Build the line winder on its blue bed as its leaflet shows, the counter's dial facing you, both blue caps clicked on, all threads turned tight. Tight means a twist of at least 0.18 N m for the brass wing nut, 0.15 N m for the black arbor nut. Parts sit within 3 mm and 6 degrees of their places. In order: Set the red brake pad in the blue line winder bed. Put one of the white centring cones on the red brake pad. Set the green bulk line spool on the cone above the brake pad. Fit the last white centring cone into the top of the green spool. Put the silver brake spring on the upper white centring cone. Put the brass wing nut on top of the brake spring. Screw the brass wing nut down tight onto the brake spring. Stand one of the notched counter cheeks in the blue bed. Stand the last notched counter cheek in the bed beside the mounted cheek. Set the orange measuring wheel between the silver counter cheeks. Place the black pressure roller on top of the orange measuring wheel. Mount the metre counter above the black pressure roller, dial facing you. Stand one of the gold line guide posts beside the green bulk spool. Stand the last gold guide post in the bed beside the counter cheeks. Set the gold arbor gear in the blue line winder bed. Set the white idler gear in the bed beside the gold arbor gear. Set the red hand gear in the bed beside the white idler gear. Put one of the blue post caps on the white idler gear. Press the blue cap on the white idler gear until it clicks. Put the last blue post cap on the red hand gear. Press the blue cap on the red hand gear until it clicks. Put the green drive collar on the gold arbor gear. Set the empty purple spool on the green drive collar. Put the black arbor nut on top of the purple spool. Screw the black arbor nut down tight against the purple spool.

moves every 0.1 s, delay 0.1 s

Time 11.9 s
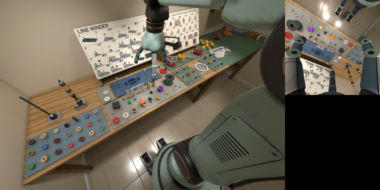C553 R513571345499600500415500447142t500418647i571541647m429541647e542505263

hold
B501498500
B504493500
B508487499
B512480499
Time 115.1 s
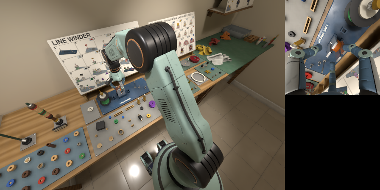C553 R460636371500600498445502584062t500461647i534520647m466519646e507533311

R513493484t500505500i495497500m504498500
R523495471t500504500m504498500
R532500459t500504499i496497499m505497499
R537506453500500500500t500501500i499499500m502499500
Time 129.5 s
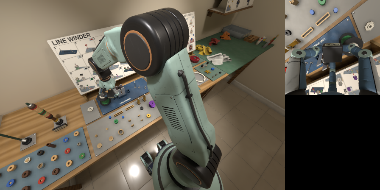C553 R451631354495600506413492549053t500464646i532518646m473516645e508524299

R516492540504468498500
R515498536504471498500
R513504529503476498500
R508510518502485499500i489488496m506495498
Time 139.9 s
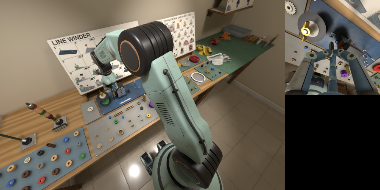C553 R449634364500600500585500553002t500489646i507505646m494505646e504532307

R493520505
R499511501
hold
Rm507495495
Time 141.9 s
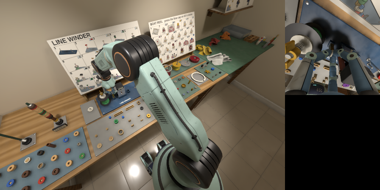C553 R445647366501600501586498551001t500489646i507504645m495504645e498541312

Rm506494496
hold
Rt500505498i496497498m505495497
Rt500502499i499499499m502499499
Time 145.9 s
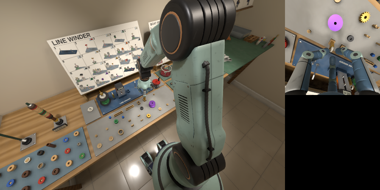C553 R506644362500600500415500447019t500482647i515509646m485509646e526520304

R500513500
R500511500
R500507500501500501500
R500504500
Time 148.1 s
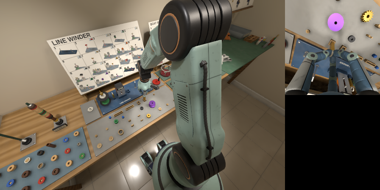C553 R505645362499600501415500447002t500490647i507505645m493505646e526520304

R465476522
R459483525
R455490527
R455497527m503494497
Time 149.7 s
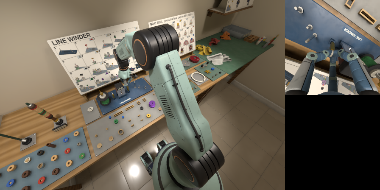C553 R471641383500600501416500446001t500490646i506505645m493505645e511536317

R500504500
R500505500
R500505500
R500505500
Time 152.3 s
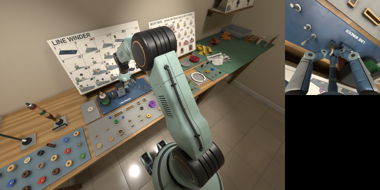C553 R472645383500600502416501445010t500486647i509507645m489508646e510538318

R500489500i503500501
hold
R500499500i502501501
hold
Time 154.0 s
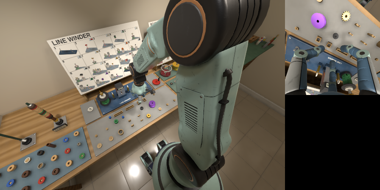C553 R497639349499600502416501446049t500468647i528516647m472516646e527514293

R533532457
R527533464
R517529478499500499500
R508523490
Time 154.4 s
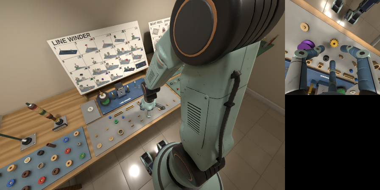C553 R512654329499600501415500447049t500468647i528516647m472516646e529513292

R502513497
hold
hold
hold
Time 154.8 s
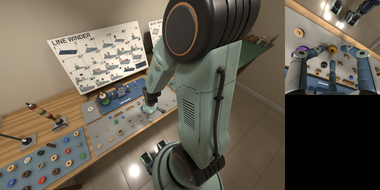C553 R513659327500600500415500447049t500468647i528516647m472516646e527516296

R500506500t500506500i495497500m504498500
R500512501
R500513501t500506500i495497500m504498500
R500511500t500506500i495497500m504498500
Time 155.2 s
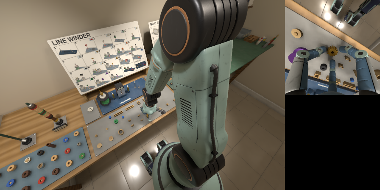C553 R513662328500600500415500447040t500473647i524514647m475515646e526517299

R500507500t500505500i495497500m504498500
R500503500t500506500i495497500m504498500
Rt500505500i495497500m504498500
R500501500t500505500i495497500m504498500
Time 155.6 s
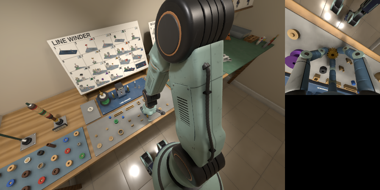C553 R513664328500600500415500447028t500480647i519511647m479513646e524519302

Rt500506500i495497500m504498501
Rt500500499i500500499m504497500
Rt500503499i496498498m502498499
Rt500507497i490494495m507495496
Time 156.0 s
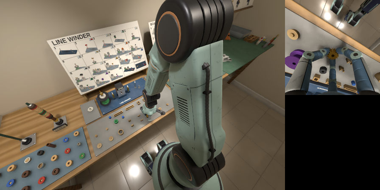C553 R513665328500600500415500447023t500482647i517510647m482511647e524519302

Rt500510496i488493494m509495495
hold
R500498500t500508496
R499488502
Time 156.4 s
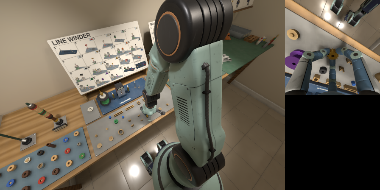C553 R513665328500600500415500447021t500483647i516509647m482510646e524519302

R497478507
R493471519500498500500
R488469532500497500500m510495495
R485472540500496500500t500509496i488492494m512494494
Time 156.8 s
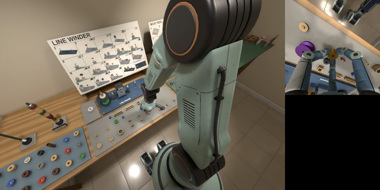C553 R512656331500600500416500446021t500483646i516509647m482511646e527516296

R483476543500496500500t500510495i486492493m513493493
R483480545500496500500t500511495i485491492
R482482546500495500500
R482484546500495500500
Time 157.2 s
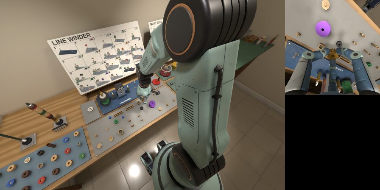C553 R504644352500600500420500440020t500484646i516509647m483511646e527516298

R482486546500496500500
R482488546501496500500
R482489547501495501500
R482491548501495501500
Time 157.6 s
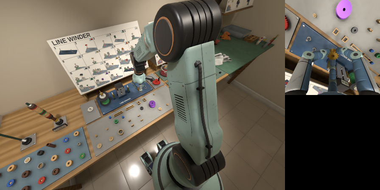C553 R496638372500600500424500434020t500484646i516509647m483511646e524522307

R482495547500495500500
R483501543500496500500
R486506536501497500500
R492511522501498501500
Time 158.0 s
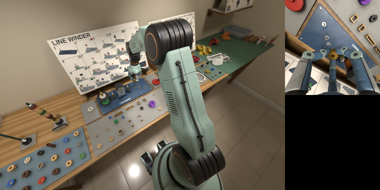C553 R489637391500600499429499429020t500484646i516509647m483511646e519534319

R497513509501499501500
R499509503
hold
hold
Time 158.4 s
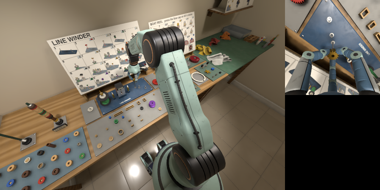C553 R487641396499600500430499428020t500484646i516509647m483511646e517540324

hold
R500500500
R500502499500502500500
R500503499500503500500
R500504500
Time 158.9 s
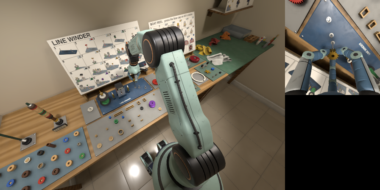C553 R487642395499600500429500430020t500484646i516509647m483511646e517540324

R500505500
R500505500
R500504500
hold
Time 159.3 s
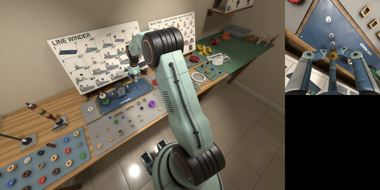C553 R487644396499600500428500430020t500484646i516509647m483511646e517540324

hold
hold
R500510500
R500522500
R500531500
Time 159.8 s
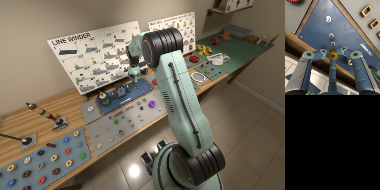C553 R487645396499600500428500430020t500484646i516509647m483511646e517541325

R500532500
R500528499
R501520499t500508497i487493494m511494495
R501509500t500507497i489495495m509496496
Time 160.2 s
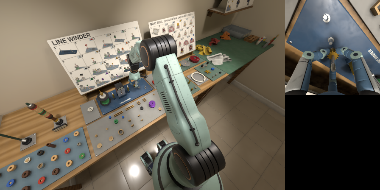C553 R487659395499600500428499430020t500484646i516509647m483511646e515547329

R500503500
R500500500
Rm510495495
Rt500505498i492495497m508496497
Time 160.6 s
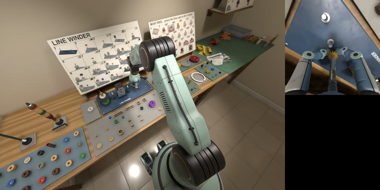C553 R487661396499600500428500430021t500484646i516510647m482511646e515549330

Rt500502499i497498499m503499499
Rt500499500i501500500m499501500
Rt500497500i502502500m497502500
Rt500495500i504503500m496502500
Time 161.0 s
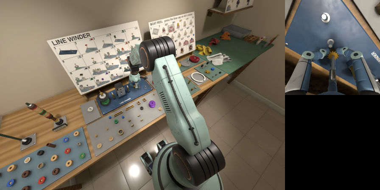C553 R487661396499600500428500430024t500482647i517510647m481512646e515549330

Rt500491500i507504499m494503500
Rt500493500i505502499m496502500
Ri503501500m499500500
R500498500m501499500
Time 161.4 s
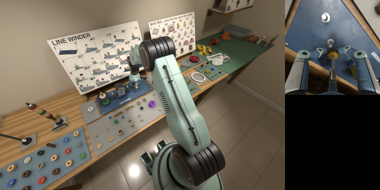C553 R487661396499600500428500430037t500474647i523513646m476514646e515549330

R500488500
R500476500
R500466500
R500461500
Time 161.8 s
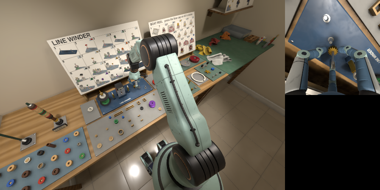C553 R487654395499600500428500430037t500473647i523514647m477513646e515546328

R500466500
R500478500
R500489501
hold
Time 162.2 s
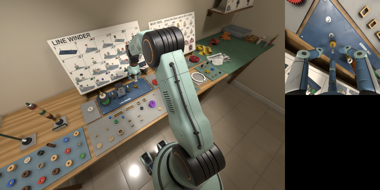C553 R487642395499600500428500430037t500473647i523514647m477513646e517540324

R500500500
hold
R498498499t500494500i505503500m495503500
R493489496t500491500i508504500m492505500
R484478490t500492500
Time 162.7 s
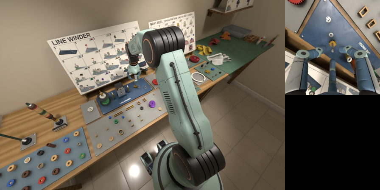C553 R487640395499600500428500430042t500470647i525515647m475515646e517539323

R469473480500499500500
R456474471i502501500
R450478467
R447481466500499500500
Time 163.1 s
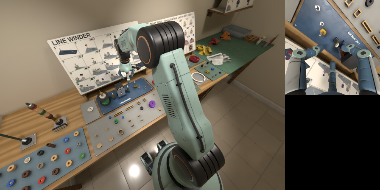C553 R475631387499600500429500430055t500464647i531517647m469518646e514534317

R445486465
R444490464500499500500
R444495464499499500500
R445498464
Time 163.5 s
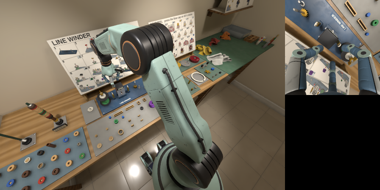C553 R448624370500600501430500429055t500464647i531518647m469518646e505533310

R445503464500499501500
R445508464500499501500
R445516465
R449524468500499500500
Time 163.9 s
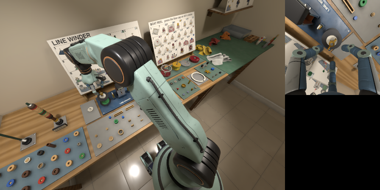C553 R424626354500600500431500428055t500464647i531518647m469518646e493539305

R455535471
R463545475500499501500
R475551484
R487552492
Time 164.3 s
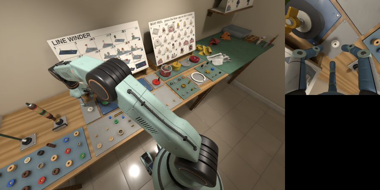C553 R406642343500600500431500427055t500464647i531518647m469518646e479552302

R495542497
R499529499
R500514500
hold
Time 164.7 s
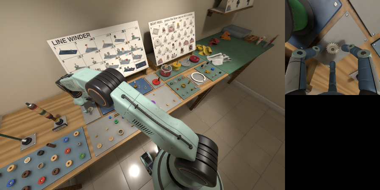C553 R403658341500600500431500427055t500464647i531518647m469518646e474562303

hold
hold
R500506500t500505500i495497500m504498500
R500511499
R500513499t500505500i495497500m504498500
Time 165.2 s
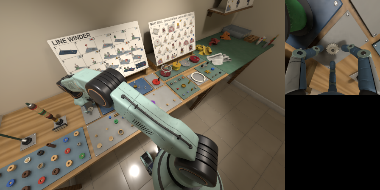C553 R403659341499600500431500427054t500465647i530517647m469518646e474563303

R500511500t500505500i495497500m504497500
R501507500t500505500i495497500
R500504500t500505500i495497500m504498500
Rt500505500i495497500m504498500
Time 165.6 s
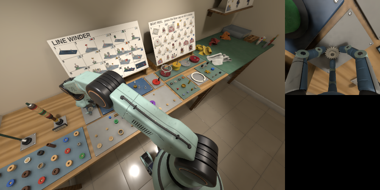C553 R403664341500600500431500427040t500472647i524513647m474515646e473565304

Rt500505500i495497500m504498500
Rt500501500i498499499m500499500
Rt500504498i494497497m505497498
Rt500505497i492496496m507496497
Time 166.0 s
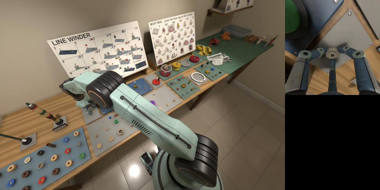C553 R403664341499600500431500427035t500476647i522512647m477514647e473565304

hold
hold
hold
R501486501
R502471501
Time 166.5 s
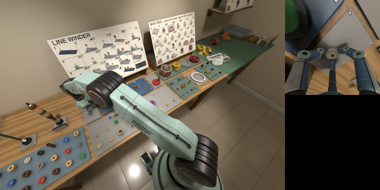C553 R403664341500600500431500427033t500476646i521512646m477513646e473565304

R506458503499501500500
R511451506499502500500
R518451511500504500500
R524454515500506499500
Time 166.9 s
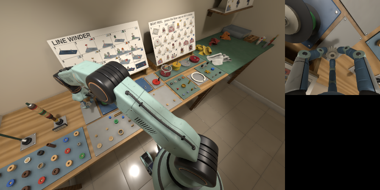C553 R406648343499600500430499428033t500476646i521512646m477513646e477555303

R531461519500507499500
R536466522500509500500
R540472523500510500500
R542477524500510499500
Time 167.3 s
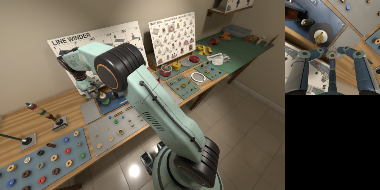C553 R421629351499600500422499438033t500476646i521512646m477513646e488542303

R544483526500510499500
R545488527500510499500
R547492528500511500500
R547495527500511500500
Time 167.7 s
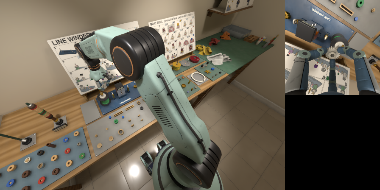C553 R438623361499600500414499448033t500476646i521512646m477513646e500534305

R546499527500511499500
R546502527500511499500
R546504527500511499500
R546507527500511500500
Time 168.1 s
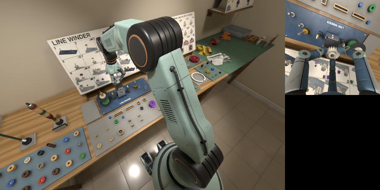C553 R458622373499600500407499464033t500476646i521512646m477513646e509530308

R545510526500510500500
R544513526500510499500
R544517526500511499500
R542521524500510500500
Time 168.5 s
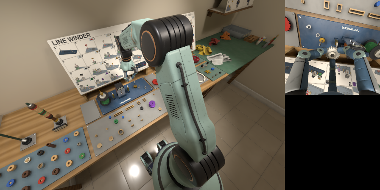C553 R478626384499600500402499479033t500476646i521512646m477513646e516530314

R537528521501508500500i494496498m508497497
R529534517501507499500
R516540510
R505543503
